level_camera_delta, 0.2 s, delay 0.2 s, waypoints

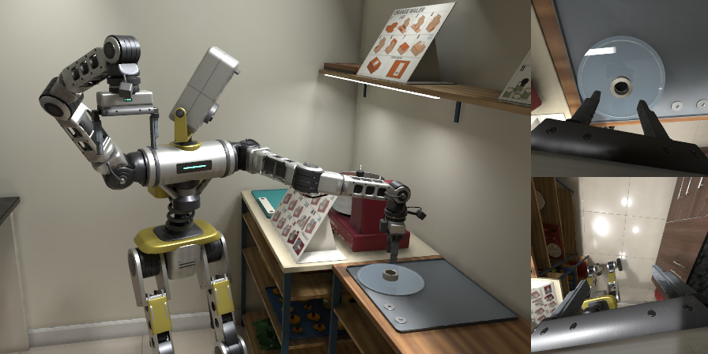R -304 231 1045, 0 100 0, -86 0 -52, 110. L 420 650 1409, 0 100 0, -10 0 -100, 65. Base. Camera 749, 1 27 96, 100 -2 0

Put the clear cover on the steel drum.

R499501500 L502506496500500500500 B499500500
